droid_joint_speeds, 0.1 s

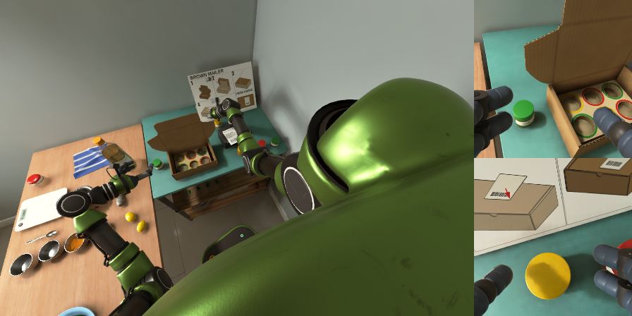R joints 17 30 63 41 -59 75, 767 -377 894, 52 -26 -82, -44 -90 1, 66, tips 0 -42 146, 12 41 147, -12 41 146. L joints 9 5 113 71 -102 46, 575 108 1052, 68 -53 -50, -62 -79 0, 65, tips 0 42 145, 12 -41 147, -12 -41 147. Torso joints 665. Base. Camera 89 -39 1654, 41 -29 -87, -58 -81 0

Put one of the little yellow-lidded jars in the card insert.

[0.00, 0.02, -0.05, 0.01, 0.02, -0.02, 0.48, 0.000, 0.000, 0.000, 0.000, 0.000, 0.000, 0.000, 0.000, 0.000, 0.00, 0.00, 0.00, 0.00, 0.00, 0.00, 0.48, 0.000, 0.000, 0.000, 0.000, 0.000, 0.000, 0.000, 0.000, 0.000, 0.000, 0.000, 0.000, 0.00]
